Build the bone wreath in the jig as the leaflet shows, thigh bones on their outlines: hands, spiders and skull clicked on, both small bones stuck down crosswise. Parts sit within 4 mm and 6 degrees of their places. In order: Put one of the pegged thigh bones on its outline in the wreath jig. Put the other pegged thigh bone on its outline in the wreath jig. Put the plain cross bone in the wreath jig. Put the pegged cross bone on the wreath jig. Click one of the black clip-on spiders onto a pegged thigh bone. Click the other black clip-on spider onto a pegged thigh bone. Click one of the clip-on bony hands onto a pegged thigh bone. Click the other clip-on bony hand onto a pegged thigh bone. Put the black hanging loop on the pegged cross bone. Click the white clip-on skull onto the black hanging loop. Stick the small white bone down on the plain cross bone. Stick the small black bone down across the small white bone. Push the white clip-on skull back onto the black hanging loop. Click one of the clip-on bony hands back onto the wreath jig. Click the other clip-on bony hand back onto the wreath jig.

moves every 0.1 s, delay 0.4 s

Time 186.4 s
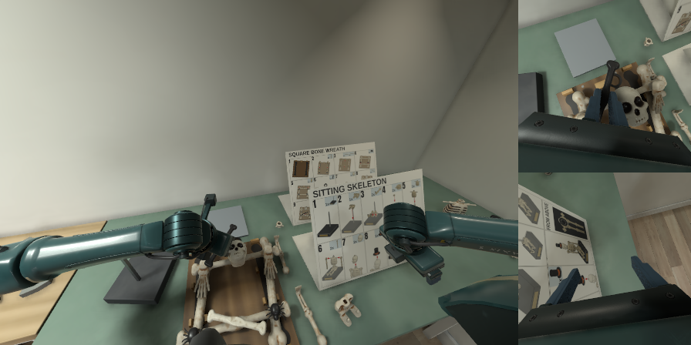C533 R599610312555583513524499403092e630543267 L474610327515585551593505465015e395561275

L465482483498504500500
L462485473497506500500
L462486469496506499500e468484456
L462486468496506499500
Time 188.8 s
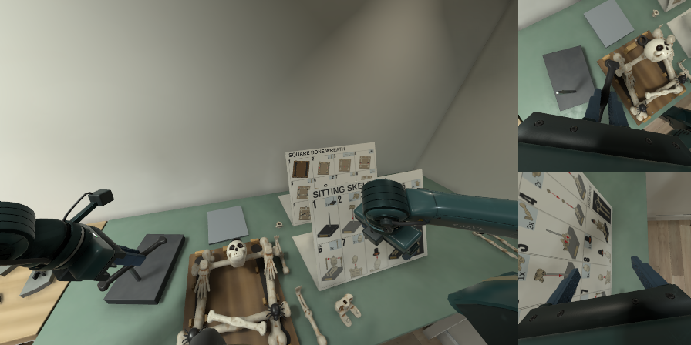C533 R577595319547584527551499414092e624547280 L434592303524589539586499449015e367546229

R456470514499484502500e473476529
R453471514499483501500e469468527
R452475512500482501500e470463521
R451483509500481501500e469462516
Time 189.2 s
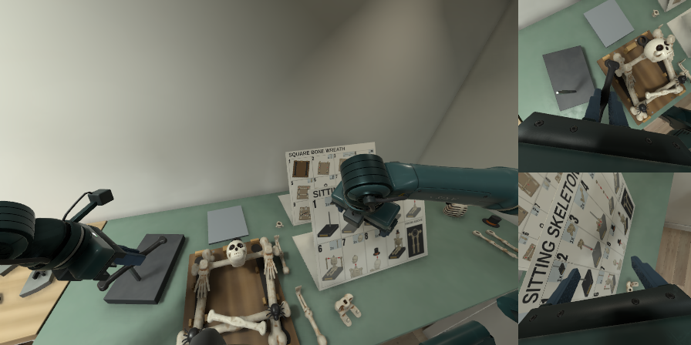C533 R562583324540584536568499427092e616542295 L434591303524589539586499449015e367546229

R451493506500481501496e469466513
R451504503499481501500e468481515
R451514499499481501497e467497518
R451523496499481501500e466506519
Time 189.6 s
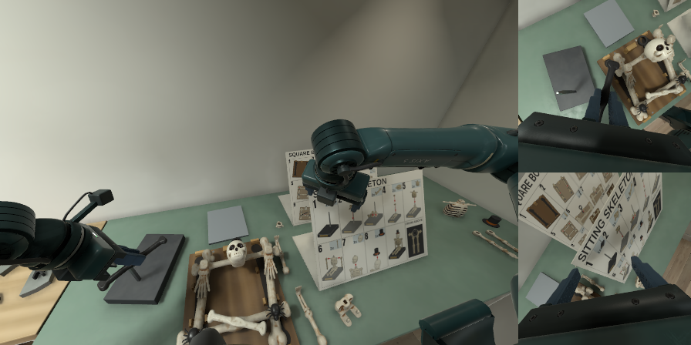C533 R542572330529585545585499447092e603529306 L434592303524589539586499449015e367546229

R452529494499482501497e464510518
R453532492499483501500e464513517
R454534491499483501497e463515515
R455534492499482501500
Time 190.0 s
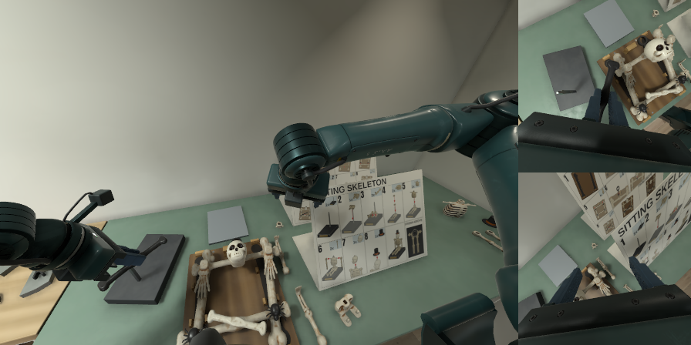C533 R521575330515586550596499473085e588520313 L434592303524589539586499449015e367546229

R456533492500483501500
R459530492500485500500
R465524493499487500497
R476517495499490501500
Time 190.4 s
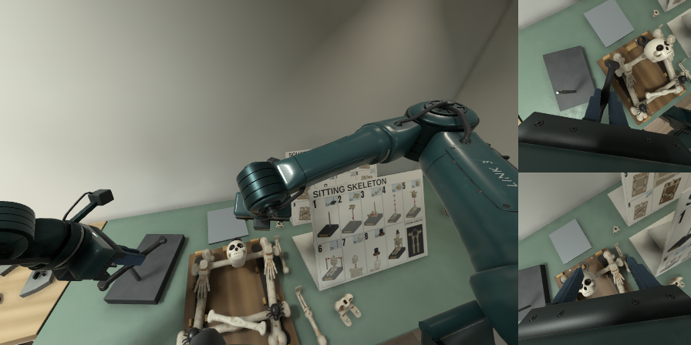C533 R500589326501587550600499499079e572525320 L434592303524589539586499449015e367546229

R487511498500494501500
R494505499
R497502499500499500500
hold
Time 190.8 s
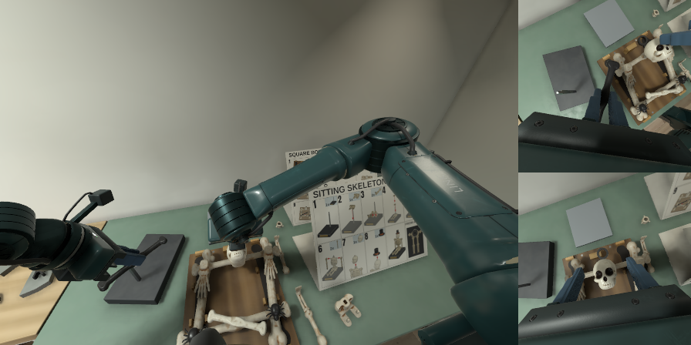C533 R484601323491587548598499520076e558533324 L434592303524589539586499449015e367546229

hold
R504509500499499501500
R506518501498497501500
R505522501498498500500e506509501
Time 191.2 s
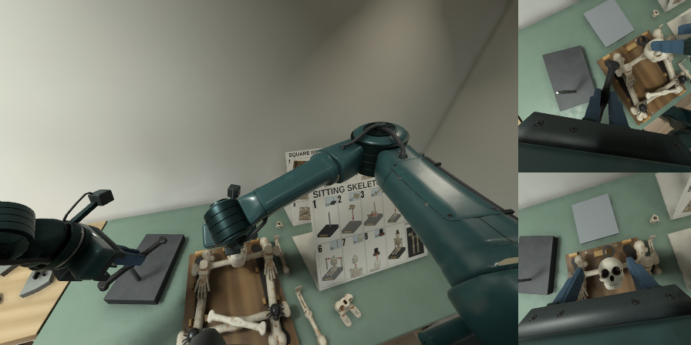C533 R481603322488587548597500524076e555535324 L434592303524589539586499449015e367546229

R502522500e500509501
R500521500e498511501
R500521500e498512501
R500518500
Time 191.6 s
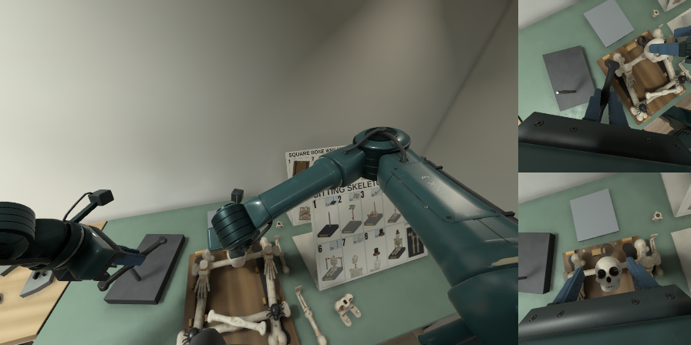C533 R483608322486588546597501526076e557537324 L434592303524589539586499449015e367546229

R500514500
R500508500
hold
hold
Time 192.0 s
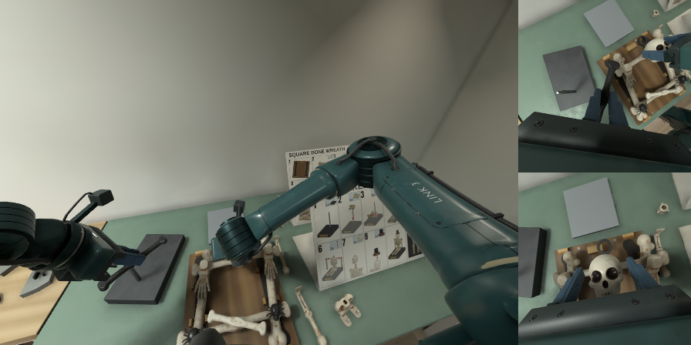C533 R483617322487588546597501526076e556542324 L434592303524589539586499449015e367546229

R500499500500499500460
R500499500500499500460
R500500500500500500460
R500500500500501500460
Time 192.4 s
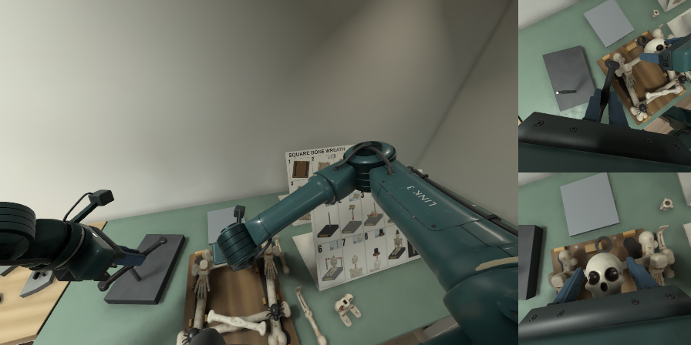C533 R483620322487588546597501526076e555544324 L434592303524589539586499449015e367546229

R500500500500500500490
R500500500500500500490
R500500500500500500490
R500500500500500500490
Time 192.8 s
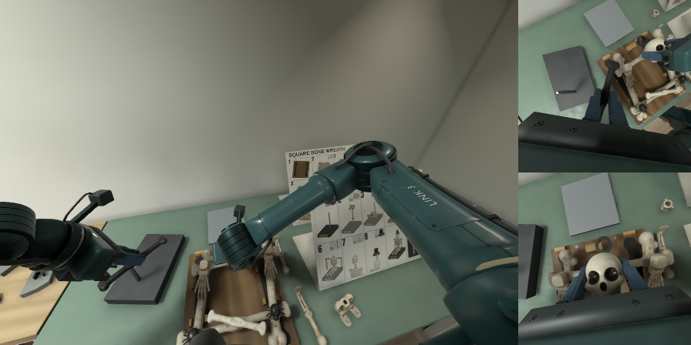C533 R483620322486588545596501526056e556544324 L434592303524589539586499449015e367546229

hold
hold
hold
hold
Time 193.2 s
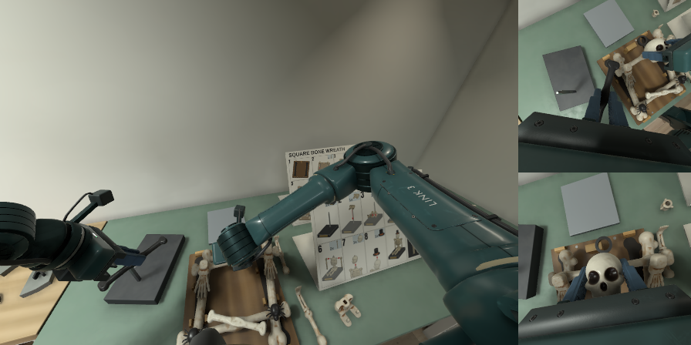C533 R483620322486588545596501526055e556544324 L434592303524589539586499449015e367546229

R498500500
R495501500
R494501499499500500500
R494502499
R495503500498500499500
R496504501
R496503500498500500500
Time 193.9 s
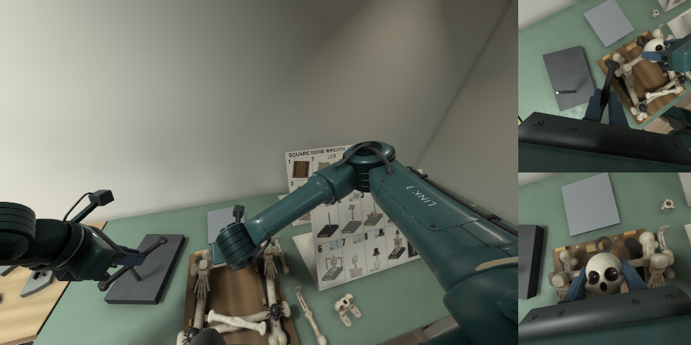C533 R482620322486588546596501526055e555545324 L434592303524589539586499449015e367546229

R496503500498500500500
R496503501498500499500
R496504501498500499500
R497504501498500499500
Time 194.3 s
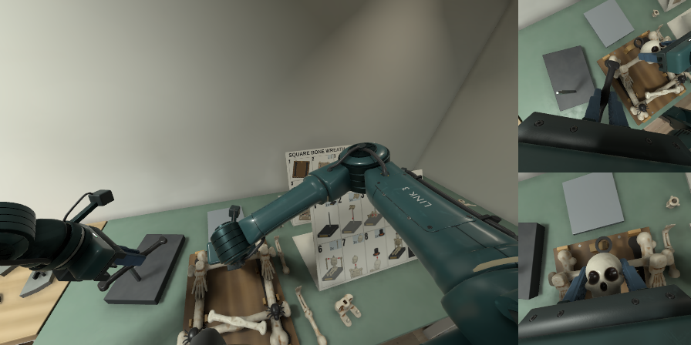C533 R480621322487589543596501526055e553545324 L434592303524589539586499449015e367546229

R498504501498500499500
R498504501
R499503501499500500500
R500502501
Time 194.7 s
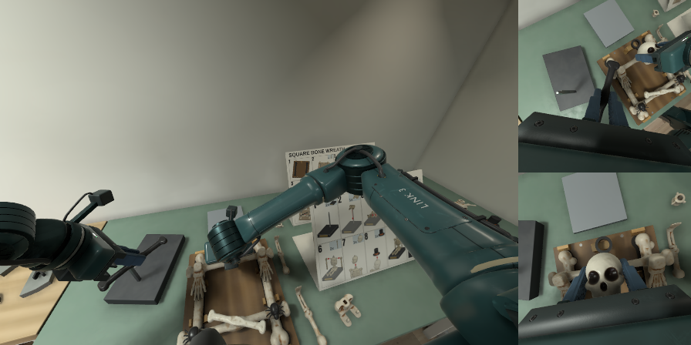C533 R478622323488590541596501527055e551546324 L434592303524589539586499449015e367546229

R500502501499500500500
hold
hold
R500507501
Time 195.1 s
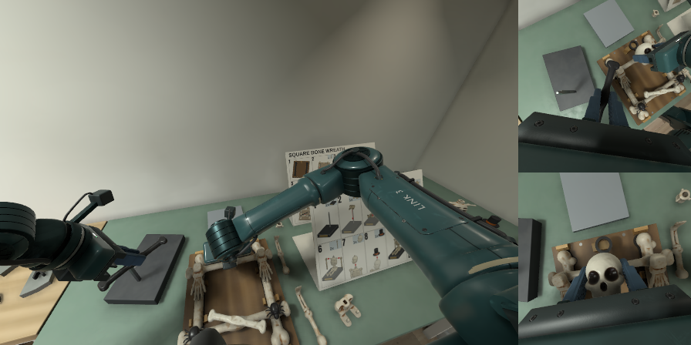C533 R477624323489591539596501527055e551548324 L434592303524589539586499449015e367546229

R500512502
R500518503
R500523504
R500524504499500499500
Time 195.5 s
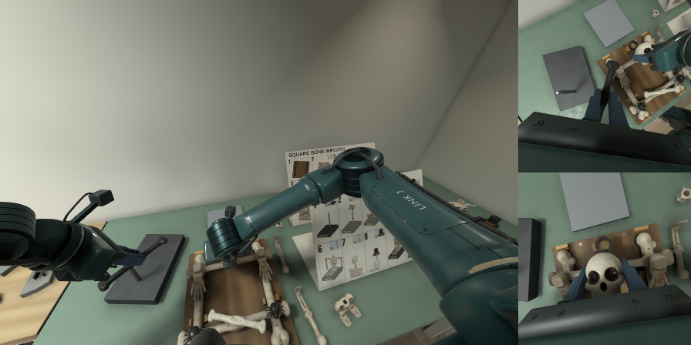C533 R477624323488592538596501527055e551548324 L434592304524589539586499449015e367546229

hold
hold
R501516502e499503500
R501509501
